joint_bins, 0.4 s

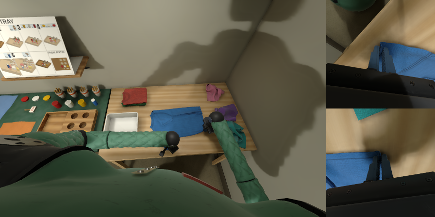R joints 1 23 -24 106 21 -92 -90, 580 -205 794, 7 4 -100, -88 -47 -9, 7. L joints 19 33 -75 117 23 -92 37, 384 37 794, 4 5 -100, 62 78 7, 8. Torso joints 932. Base. Camera 126 16 1679, 54 13 -83, 23 -97 0

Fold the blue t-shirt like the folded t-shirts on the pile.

129 127 127 127 128 128 128 16 128 129 129 128 129 130 127 17 128 128 128 128
